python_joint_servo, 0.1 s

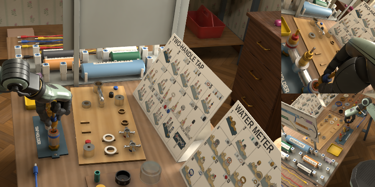R joints 8 -6 121 31 -89 -47, 476 67 128, 4 3 -100, 70 72 5, 9, tips 20 35 148, 22 74 150, 8 54 76, -13 51 67. Torso joints 757. Base. Camera 620 -978 929, 10 83 -55, 99 -6 9
arm.servo_j([0.132, -0.109, 2.113, 0.536, -1.545, -0.817])
arm.gripper.move(0.009)
arm.move_thumb(0.020, 0.035, 0.148)
arm.move_index(0.022, 0.074, 0.150)
arm.move_middle(0.008, 0.054, 0.076)
arm.move_ring(-0.013, 0.051, 0.067)
torso.move(0.757)
base.move(0.000, 0.000, 0.000)

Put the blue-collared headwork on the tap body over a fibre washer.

arm.servo_j([0.133, -0.116, 2.105, 0.537, -1.533, -0.825])
arm.gripper.move(0.000)
arm.move_thumb(0.022, 0.052, 0.144)
arm.move_index(0.023, 0.059, 0.145)
arm.move_ring(-0.013, 0.051, 0.068)
